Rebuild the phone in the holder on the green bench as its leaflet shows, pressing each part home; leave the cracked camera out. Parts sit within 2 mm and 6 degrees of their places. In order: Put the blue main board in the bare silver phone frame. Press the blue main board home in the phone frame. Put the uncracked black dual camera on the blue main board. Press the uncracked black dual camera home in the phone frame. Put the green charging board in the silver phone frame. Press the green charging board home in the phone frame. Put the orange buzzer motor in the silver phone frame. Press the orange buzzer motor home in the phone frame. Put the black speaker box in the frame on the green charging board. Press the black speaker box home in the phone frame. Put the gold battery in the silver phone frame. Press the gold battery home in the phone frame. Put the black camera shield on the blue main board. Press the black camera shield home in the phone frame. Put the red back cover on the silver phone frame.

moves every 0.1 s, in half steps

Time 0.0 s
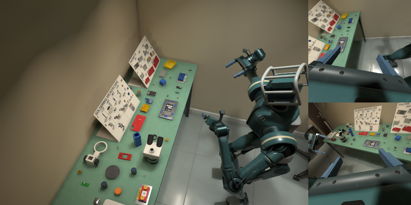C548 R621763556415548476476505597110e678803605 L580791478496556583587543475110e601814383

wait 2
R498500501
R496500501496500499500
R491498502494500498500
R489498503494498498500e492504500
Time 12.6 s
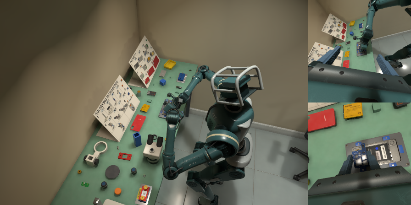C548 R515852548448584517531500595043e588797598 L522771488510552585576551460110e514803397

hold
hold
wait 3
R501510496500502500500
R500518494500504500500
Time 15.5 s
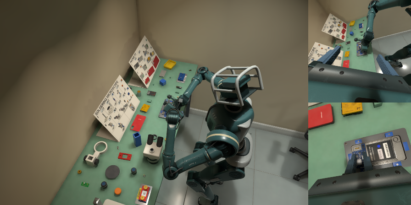C548 R516856547448584518533500595020e587800596 L522771488510552585576551460110e514803397

R500504500
R502508499
R504508499
R504506499
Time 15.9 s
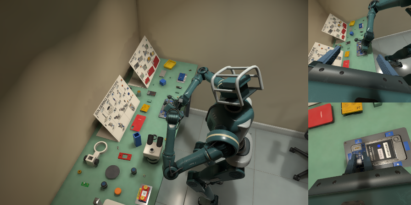C548 R516857547448583518532500595020e587800596 L522771487510552585576551460110e514803397

hold
hold
R509490513499506498500
R516474532499512498525
R523464557500518500500e539470524
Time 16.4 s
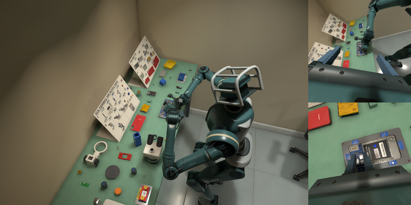C548 R517855549449584519535500594022e590799598 L522771487510552585576551460110e514803397

R533468577500520500500
R539474593500522500500
R541482600500522500500
R541486602500522500500
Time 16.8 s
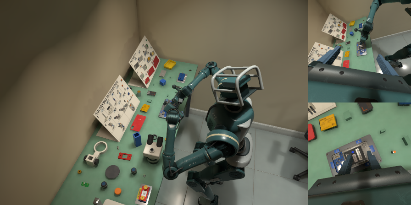C548 R525848567452584527550501587045e606792604 L522771488510552585576551460110e514803397

R542490602501520498500
R542492602501520498500
R542494602500520500500
R542496602500520500500
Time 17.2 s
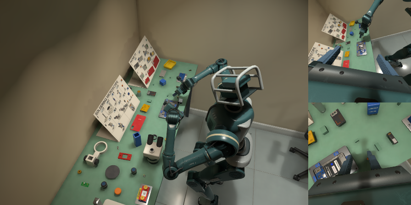C548 R536846592458584534564501577045e624787606 L522771487510552585576551460110e514803397

R542496602502520501500
R543498601502520501500
R543498601500518500500
R542500602501518498500
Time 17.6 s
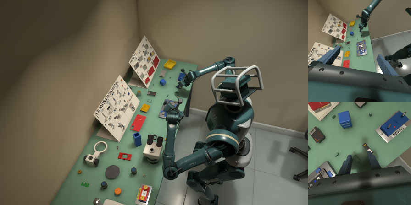C548 R546845615463584540575501566045e637783605 L522771487510552585576551460110e514803397

R542500602501520498500
R543502601500520500500
R543502601500518500500
R543504601500518500500
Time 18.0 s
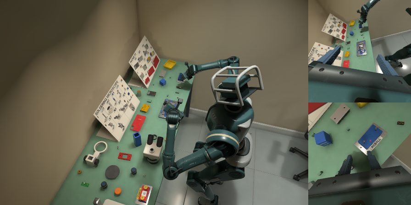C548 R556846637470584545584500555045e643781603 L522771487510552585576551460110e514803397

R543506601500520500500
R544510599500520500500
R542512598500520500500
R541514600502520501500
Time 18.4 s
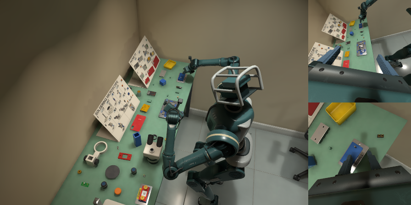C548 R565847657476584549590500543045e643781603 L522771487510552585576551460110e514803397

R542520598502520501500
R538526589500518500500
R533530577500518500500
R524532553501514498500
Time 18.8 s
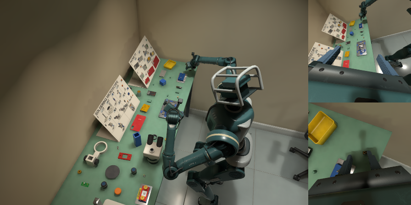C548 R575852680484584552596501528045e637784605 L522771488510552585576551460110e514803397

R516528532501508498500
R506516516
R503506505
hold
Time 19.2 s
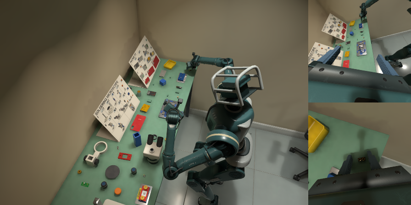C548 R577856684487584553597500524045e633786605 L522771488510552585576551460110e514803397

hold
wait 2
R500502500
hold
R501502498
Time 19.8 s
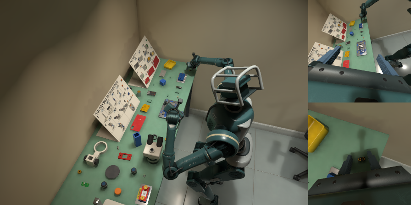C548 R577856684487584553597500524045e633786605 L522771488510552585576551460110e514803397

hold
hold
hold
R501500498500506500500
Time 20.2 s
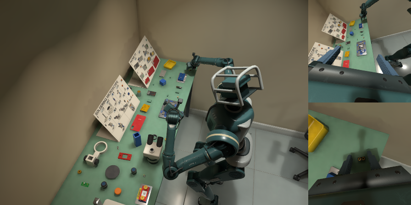C548 R577857684487584553597500524045e633786605 L522771488510552585576551460110e514803397

R504502495500510500500
R502508494
R503516497500502500500
R501520498
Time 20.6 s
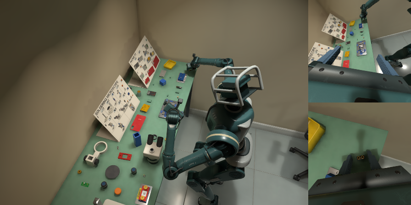C548 R578859683489584554598500520045e633786605 L522771488510552585576551460110e514803397

R500518500
R500510500
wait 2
R500504500
R500502500500500500473
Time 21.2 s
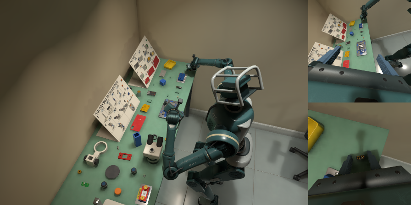C548 R577860683489584554598500520045e633787605 L522771487510552585576551460110e514803397

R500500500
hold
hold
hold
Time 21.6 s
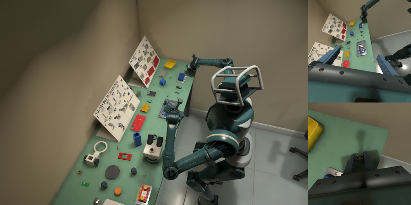C548 R577860683489584554598500520024e633787605 L522771487510552585576551460110e514803397

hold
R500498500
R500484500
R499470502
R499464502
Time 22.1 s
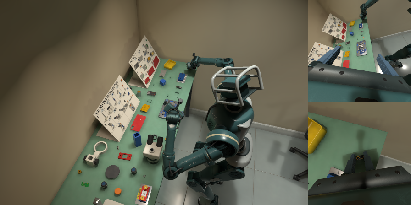C548 R577856683489584554598500520025e634786605 L522771487510552585576551460110e514803397

R500470500
R500482500
R500494500
hold
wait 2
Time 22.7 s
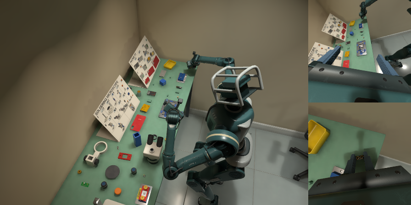C548 R577852683489584554598500520024e635785605 L522771488510552585576551460110e514803397

hold
R499498502
hold
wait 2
R493490483500494500500
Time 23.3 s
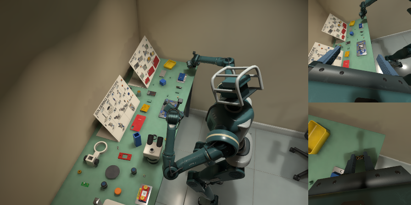C548 R577852683489584554598500520024e635785605 L522771488510552585576551460110e514803397

R482478463500486500500
R469472443500480500500
R460472425500476500500
R455478413500476500500
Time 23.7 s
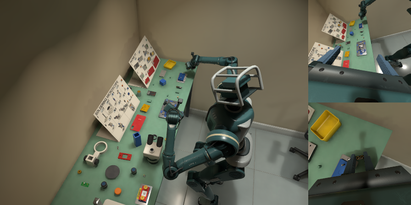C548 R571847671482583552594500533024e641782604 L522771488510552585576551460110e514803397

R453482407500476500500
R450488402500476500500
R450492402498476499500
R451494404498476499500
